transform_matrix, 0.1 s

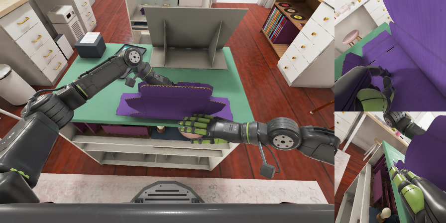R 296 -129 753, 11 31 -94, 33 88 33, 30, tips 56 104 75, 27 143 97, 4 153 102, -18 145 98, -38 123 86. L 487 17 736, -10 -4 -99, 10 99 -5, 0, tips 33 -78 94, 29 -110 121, 6 -40 64, -9 -38 59, -21 -37 55. Base. Head 0 55. Camera 91 -1 1228, 58 0 -82, 0 -100 0
right matrix: -0.936 0.332 0.114 0.296 0.351 0.882 0.313 -0.129 0.004 0.333 -0.943 0.753; gripper: 0.030; thumb: 0.056 0.104 0.075; index: 0.027 0.143 0.097; middle: 0.004 0.153 0.102; ring: -0.018 0.145 0.098; little: -0.038 0.123 0.086
left matrix: -0.990 0.099 -0.100 0.487 0.103 0.994 -0.036 0.017 0.096 -0.046 -0.994 0.736; gripper: 0.000; thumb: 0.033 -0.078 0.094; index: 0.029 -0.110 0.121; middle: 0.006 -0.040 0.064; ring: -0.009 -0.038 0.059; little: -0.021 -0.037 0.055
base: 0.000 0.000 0.000
head: 0.000 0.959

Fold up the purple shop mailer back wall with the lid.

right matrix: -0.920 0.373 0.118 0.310 0.392 0.875 0.284 -0.119 0.002 0.308 -0.952 0.749; gripper: 0.029; little: -0.042 0.124 0.084
left matrix: -0.990 0.097 -0.098 0.486 0.097 0.995 0.005 0.018 0.098 -0.005 -0.995 0.727; thumb: 0.033 -0.078 0.095; index: 0.027 -0.103 0.124; ring: -0.010 -0.038 0.059; little: -0.021 -0.038 0.055
